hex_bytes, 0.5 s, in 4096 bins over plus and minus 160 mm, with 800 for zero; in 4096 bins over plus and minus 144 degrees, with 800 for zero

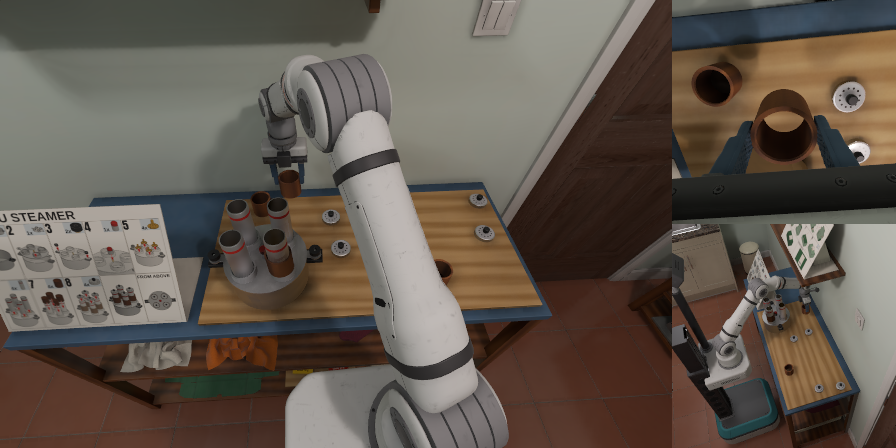R -129 588 657, 0 100 1, 100 0 6, 58. Base. Camera 753, 0 77 64, 100 0 0

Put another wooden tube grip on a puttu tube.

4D26A9384800800800943800800800
